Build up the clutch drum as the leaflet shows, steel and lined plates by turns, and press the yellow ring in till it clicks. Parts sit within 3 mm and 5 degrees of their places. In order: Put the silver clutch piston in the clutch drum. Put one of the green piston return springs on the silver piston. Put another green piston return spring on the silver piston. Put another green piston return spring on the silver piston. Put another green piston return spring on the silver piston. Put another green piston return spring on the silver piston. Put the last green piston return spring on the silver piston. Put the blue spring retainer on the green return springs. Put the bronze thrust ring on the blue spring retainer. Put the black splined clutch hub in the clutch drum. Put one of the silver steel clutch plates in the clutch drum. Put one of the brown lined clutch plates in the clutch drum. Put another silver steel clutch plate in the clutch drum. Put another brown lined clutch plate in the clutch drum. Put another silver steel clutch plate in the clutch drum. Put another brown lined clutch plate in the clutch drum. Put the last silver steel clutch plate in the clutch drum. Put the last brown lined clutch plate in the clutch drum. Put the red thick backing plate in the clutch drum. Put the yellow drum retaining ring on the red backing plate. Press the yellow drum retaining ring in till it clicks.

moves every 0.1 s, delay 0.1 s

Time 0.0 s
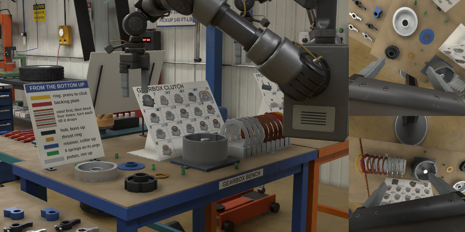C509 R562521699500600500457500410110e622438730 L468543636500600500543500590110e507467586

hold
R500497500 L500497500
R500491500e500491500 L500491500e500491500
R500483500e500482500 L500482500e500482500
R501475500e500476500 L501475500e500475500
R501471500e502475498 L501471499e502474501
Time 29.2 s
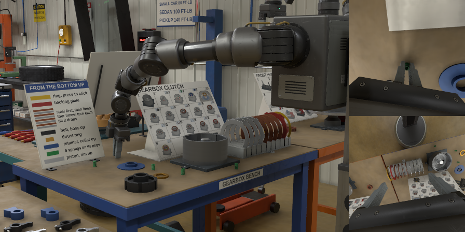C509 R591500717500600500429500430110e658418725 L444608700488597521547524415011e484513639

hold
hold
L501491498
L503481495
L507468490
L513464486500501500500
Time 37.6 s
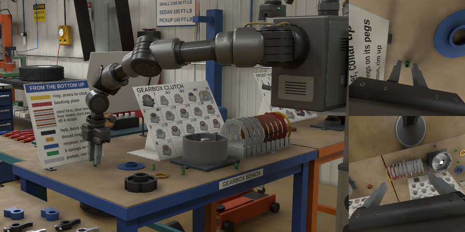C509 R590501717500600500429500430110e658418725 L428607671492599509569512429028e479513629

Le501505501
hold
hold
L500500500500500500472
hold
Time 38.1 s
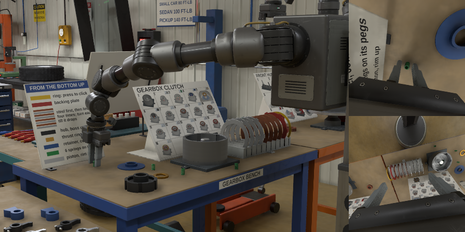C509 R591501717500600500429500430110e658418726 L428609671492599509569512429028e480515629

hold
hold
hold
hold
L500491499
L502480498
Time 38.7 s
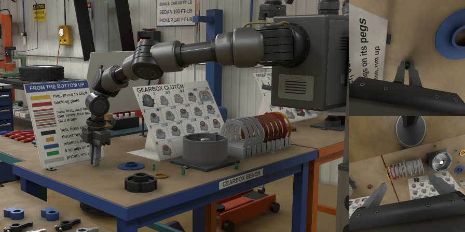C509 R590501717500600500429500430110e658418725 L428609671492599509569512429011e479514629

L508468498
L518464500
L533469504499502499500
L548479508498503498500
L557486511498504498500
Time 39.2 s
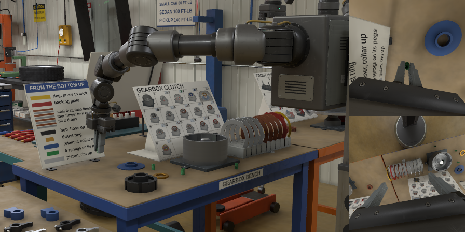C509 R591500717500600500429500430110e658418726 L437595672492599508568512428011e475502618

L559487511498504498500
L560488511498504498500e500488498
L560488511498503498500e502488505
L560488512498503498500
L560487512498504498500
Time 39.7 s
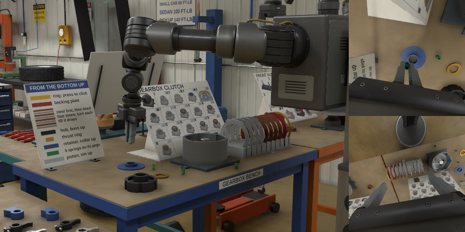C509 R590500717500600500429500430110e658418726 L462589676494600506564509424011e475497616

L559488512498504498500e506491518
L560490512498504497500e509485524
L560492511498504497500e512483529
L560493511498504498500
L560494511498503499500
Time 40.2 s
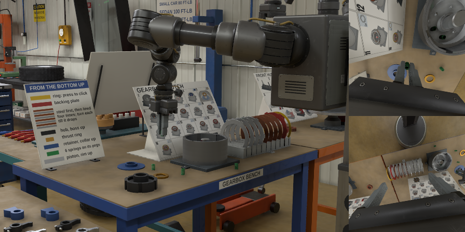C509 R590500717500600500429500430110e658417726 L494583683497600504559505419011e480490628

L559496512498503499500e517492535
L555498511498503498500e521489537
L551499509498503498500e521490534
L544499508e518495528
L539500507499502499500
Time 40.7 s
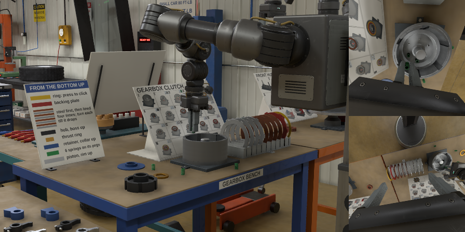C509 R591500717500600500429500430110e658417725 L518582688498600501555502417011e487486642

L532501506499502499500
L525503504499502499500
L515506503500501499500
L508507502
L502506500
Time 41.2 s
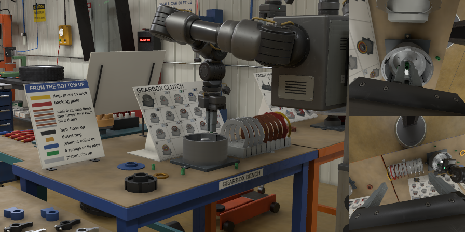C509 R591501717500600500429500430110e658418725 L533583690500600500553500415011e494488652

hold
hold
hold
hold
L501512501
L500524501
